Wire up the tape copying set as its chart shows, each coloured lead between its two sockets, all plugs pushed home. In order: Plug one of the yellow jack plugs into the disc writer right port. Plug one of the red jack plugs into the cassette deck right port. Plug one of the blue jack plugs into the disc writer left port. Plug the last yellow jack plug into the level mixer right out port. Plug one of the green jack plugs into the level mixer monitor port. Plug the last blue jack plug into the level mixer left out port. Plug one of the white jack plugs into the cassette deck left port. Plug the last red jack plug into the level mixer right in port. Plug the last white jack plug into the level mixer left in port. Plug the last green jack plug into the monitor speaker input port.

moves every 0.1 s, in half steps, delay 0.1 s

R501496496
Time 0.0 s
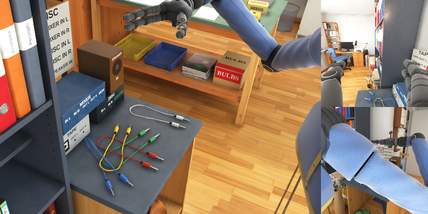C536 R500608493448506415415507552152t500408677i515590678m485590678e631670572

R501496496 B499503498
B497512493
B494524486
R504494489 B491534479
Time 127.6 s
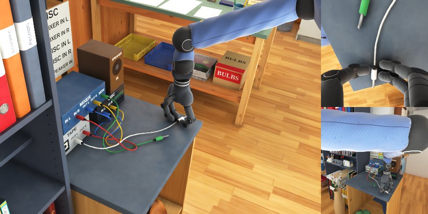C536 R528718518502600501432500573020t500478659i515521660m485520660e627591524

Ri500495500m500495500
Rt500506500i500495500m500495500
Rt500504500i500495500m500495500
Ri500495500m500495500
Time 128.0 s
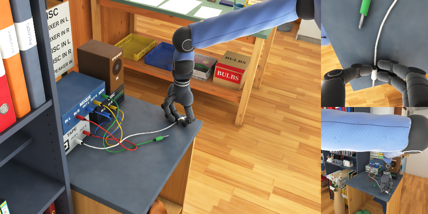C536 R528718518502600501431501573008t500484659i515515660m485515660e627591524

Rt500497500i500495500m500500499
Ri500495500m500501500
Ri500495500
Ri500495500
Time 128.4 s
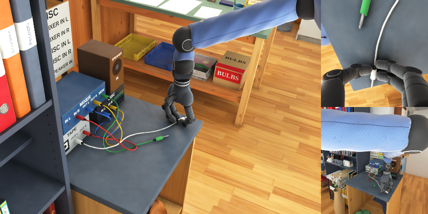C536 R528718518502600501431501573008t500482659i515509660m485515660e627591524

Ri500495500
Ri500495500
Rt500505498i500498498m500497498
Rm500496498
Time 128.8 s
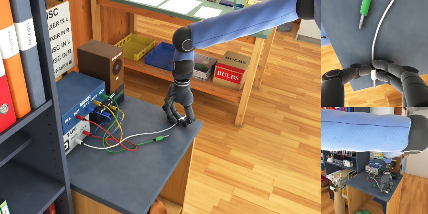C536 R528718518502600501431501573006t500481659i515505661m485515660e627591524

Ri500499498
Rm500497499
hold
hold
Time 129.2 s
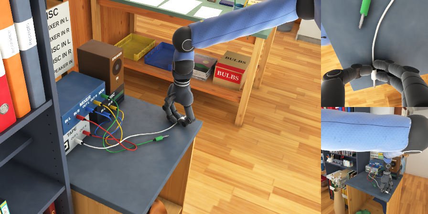C536 R528718518502600501431501573004t500484658i515506660m485514660e627591524

R492480488503498503500
R478462479507494505500t500503499
R469460471513484510500
R463468464519474516500
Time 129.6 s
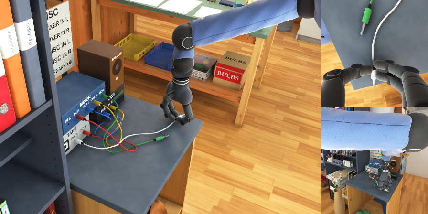C536 R524713514497600507427493568004t500484658i515506660m485514660e627589524

R461472461523470518500t500504498i500497498m500496498
R457470462523470518500t500505498i500496498e498490499
R450468457523466518500m500495498e488488497
R442466451521462517500t500506497e482490497
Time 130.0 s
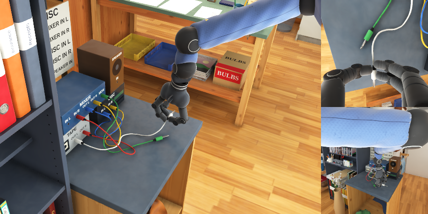C536 R515707508483597520417475549004t500484658i515506660m485514660e626588524

R437468447521458512500i500495497m500494498e472498495
R429460444520454508500t500507496i500494497m500494497e461490491
R426464441518452503500e447486488
R425466440518452498500t500508496i500493497m500493497e442488484
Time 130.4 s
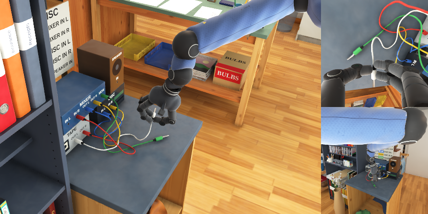C536 R499700496468591526408463514003t500484658i515506660m485514660e618584523

R421466439515450495500i500493496e433484480
R423470440514450492500t500509495m500492496e428482476
R422466441513448488500e427474472
R426470443510448485500t500510494i500492495m500491495e421478467
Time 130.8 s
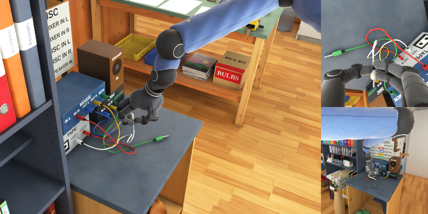C536 R482693483463590523409469474003t500484659i515506660m485513660e603580518

R429470446510452480500t500511494i500491495e418476462
R435474453507454477500e409470452
R440480455506458474500t500512494i500491495m500490495e409476447
R445482459505462472500t500512493i500490495e402480438
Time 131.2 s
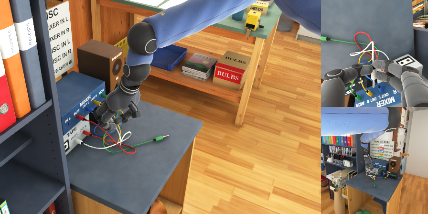C536 R466688472471594517421486440003t500484659i515506660m485513660e584573509

R450490463503466469500
R455498467502470468500t500513492i500489494m500488494
R460502469502474468500e401480414
R463502475503480471500t500515491i500488493e402470404
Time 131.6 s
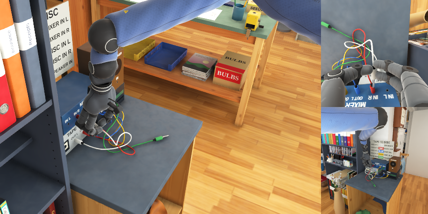C536 R455688463493599513441506420002t500485659i515505660m485513661e557566489

R466498482504486478500m500487493e418486414
R468500489504488484500e436506432
R475504499e457514455
R483502504t500514492i500489494m500488494
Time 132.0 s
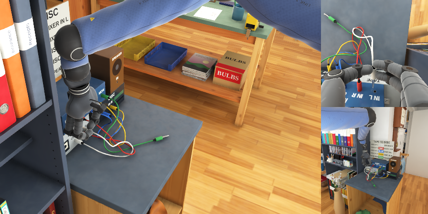C536 R448689461504599514449514415002t500485659i515505660m485513661e544564475

R494500504
R498496499500500500500
hold
hold
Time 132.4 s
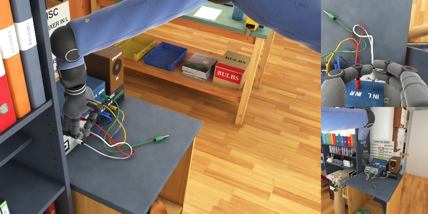C536 R447690462504599514449514415001t500485660i515505661m485513661e543565474

hold
hold
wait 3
R501496498498498499500
R498496499494496498500
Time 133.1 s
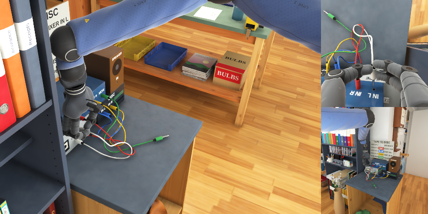C536 R447690462504599514449514415001t500485660i515505661m485513661e543565474

R498496499494496498500
R500494500494496498500
R500494500494496500500
R498494499496496500500
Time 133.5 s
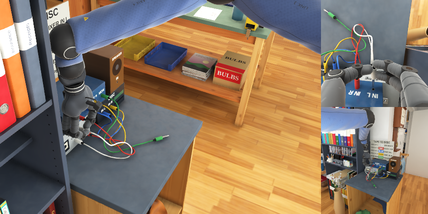C536 R446689462505599510452512413001t500485660i515505661m485513661e543565474

R496496500496496499500
R490496503
R490496503
R491496501
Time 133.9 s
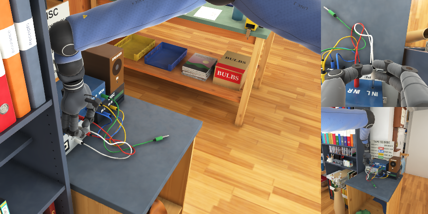C536 R444689463506600507455509411001t500485660i515505661m485513661e542566473

R492496503
R492496503t500516490i500488493m500487493
R491498501t500515491i500489493m500488493
R490498503t500516490i500488493m500487493
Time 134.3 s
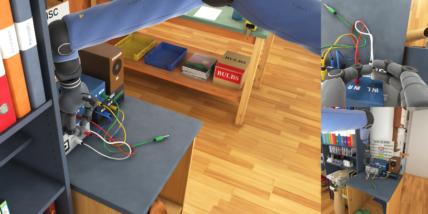C536 R442689464506600507455509411001t500485660i515505661m485513661e540567472

R488496504t500517489i500487492m500486492
R488498504t500519488i500485491m500484491
R490498503t500520487i500485490m500483490
R488496504
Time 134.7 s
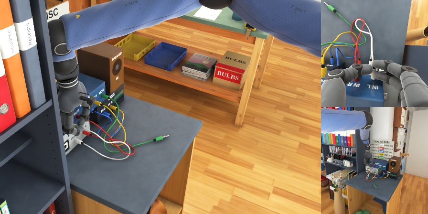C536 R441689465506600507455509411001t500485660i515504661m485513661e539568470

R485496505t500520486i500485490
R483496504
R485496505
R488496504
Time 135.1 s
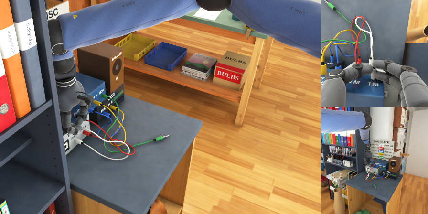C536 R438689466506600507455509411001t500485661i515504661m485513661e537569468

hold
hold
R498496499t500519487i500486491m500484491
R501496496t500511492i500496495m500491494
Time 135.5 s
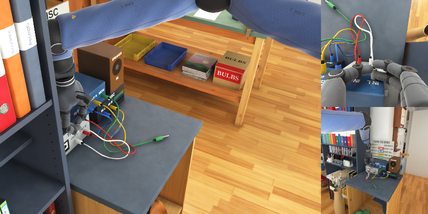C536 R438689466506600507455509411001t500485661i515504661m485513661e537569468

R504496495t500500496i500508498m500501497
R507494494499500502500t500495498i500513499m500506499
R521476489502504507500t500494499i500513499m500507499
R539462487503514510500t500497501i500507501m500504501
